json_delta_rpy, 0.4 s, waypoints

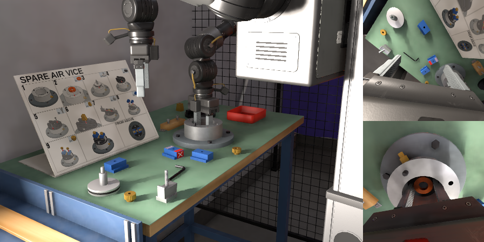R 468 -116 30, -1 0 -100, -99 15 1, 47. L 436 176 229, 0 0 -100, 68 -73 0, 110. Base. Camera -353 855 427, 66 -70 -27, -73 -69 -2

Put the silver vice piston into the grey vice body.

{"right": {"position": {"x": -5.8, "y": -0.6, "z": 72.8}}, "left": {"position": {"x": 0.2, "y": 0.0, "z": -0.1}}}
